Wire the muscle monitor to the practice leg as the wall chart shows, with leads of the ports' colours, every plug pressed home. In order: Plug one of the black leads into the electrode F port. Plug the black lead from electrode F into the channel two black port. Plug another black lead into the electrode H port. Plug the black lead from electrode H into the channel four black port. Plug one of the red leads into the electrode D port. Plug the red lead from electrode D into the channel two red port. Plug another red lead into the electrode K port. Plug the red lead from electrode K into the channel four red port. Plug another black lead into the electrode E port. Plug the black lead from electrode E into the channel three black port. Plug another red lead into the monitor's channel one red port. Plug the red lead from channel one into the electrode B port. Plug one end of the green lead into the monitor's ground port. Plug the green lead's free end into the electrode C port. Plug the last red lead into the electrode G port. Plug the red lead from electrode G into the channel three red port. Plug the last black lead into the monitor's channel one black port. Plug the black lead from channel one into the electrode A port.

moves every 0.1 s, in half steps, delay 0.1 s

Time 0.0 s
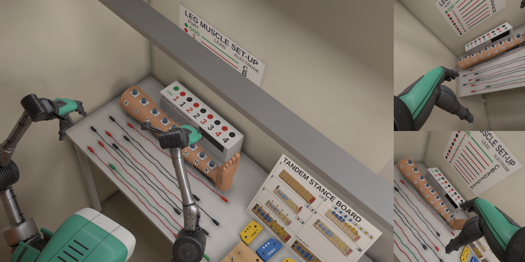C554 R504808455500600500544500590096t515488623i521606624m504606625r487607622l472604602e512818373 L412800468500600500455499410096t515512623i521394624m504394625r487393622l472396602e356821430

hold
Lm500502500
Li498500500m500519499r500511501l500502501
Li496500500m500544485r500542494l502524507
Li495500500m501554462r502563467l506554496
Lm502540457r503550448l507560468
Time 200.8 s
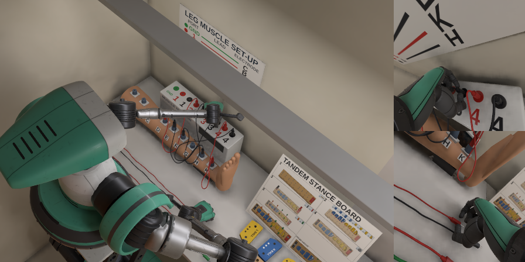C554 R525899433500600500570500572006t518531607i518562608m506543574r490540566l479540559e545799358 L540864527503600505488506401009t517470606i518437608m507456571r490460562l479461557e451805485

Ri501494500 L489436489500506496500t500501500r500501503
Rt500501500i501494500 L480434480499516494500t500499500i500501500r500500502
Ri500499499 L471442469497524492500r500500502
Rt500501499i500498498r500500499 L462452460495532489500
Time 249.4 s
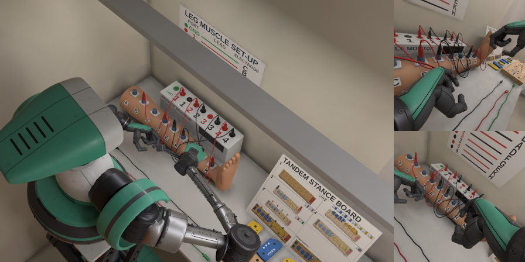C554 R510850467486598513542494590012t518528607i517566608m506544574r490540566l479539560e544792366 L474873492535558426410500457011t518472607i518434608m506457574r490460566l478461560e378839458

hold
hold
hold
hold
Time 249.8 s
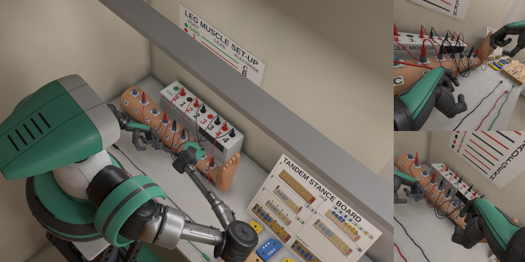C554 R508849469487598512542495590012t518528607i517566608m506544574r490540566l479539560e545792365 L472874493536557426410500457011t518472607i518434608m506457574r490460566l478461560e378839457

hold
hold
hold
R510502503496502496500 L492502497
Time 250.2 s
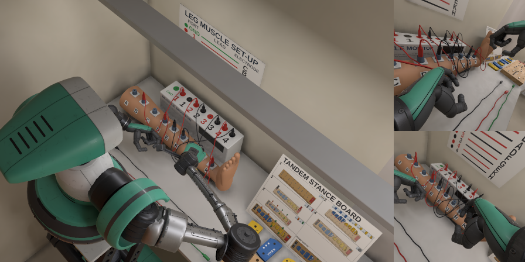C554 R509849468487598512542495590012t518528607i517566608m506544574r490540566l479539560e545792365 L473874492535557426410500457011t518472607i518434608m506457574r490460566l478461560e379839457

R526508499493506491500 L487502489
R544518482489512487500 L478504476
R554526461486516481500 L473504469
R555534435482518478500 L467506465
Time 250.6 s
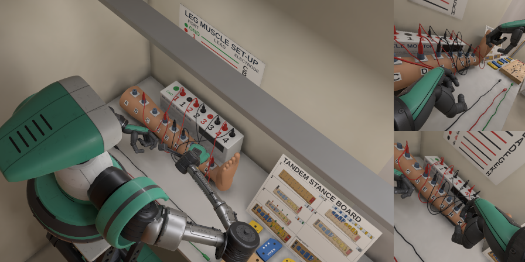C554 R515852466494600507547497588012t518528607i517566608m506544574r490540566l479539560e545792366 L470874490535557426410500457011t518472607i518434608m506457574r490460566l478461560e376838455

R544538416480518476500 L467506467
R533540405482516478500e494494455 L472506473
R528542400482516480500e493494451 L482504482
R526542398484514482500e489494449 L491502491
